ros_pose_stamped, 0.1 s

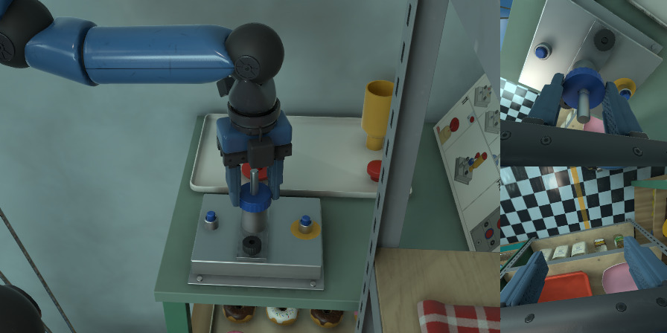R 340 -310 162, 0 0 -100, 0 100 0, 94. L 460 166 106, 0 0 -100, 94 33 0, 48. Base. Camera 518 -504 682, -7 78 -62, 100 9 -1
right_pose: {position: {x: 0.3404, y: -0.3098, z: 0.1618}, orientation: {x: 0.000, y: 1.000, z: 0.000, w: 0.000}}
right_gripper: {position: 0.0940}
left_pose: {position: {x: 0.4597, y: 0.1658, z: 0.1061}, orientation: {x: -0.578, y: -0.816, z: 0.002, w: 0.000}}
left_gripper: {position: 0.0483}
base: {forward: 0.0000, left: 0.0000, turn_left: 0.000}

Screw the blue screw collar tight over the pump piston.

right_pose: {position: {x: 0.3410, y: -0.3103, z: 0.1614}, orientation: {x: 0.000, y: 1.000, z: 0.000, w: 0.000}}
left_pose: {position: {x: 0.4606, y: 0.1648, z: 0.1049}, orientation: {x: -0.761, y: -0.649, z: -0.001, w: -0.003}}
left_gripper: {position: 0.0387}
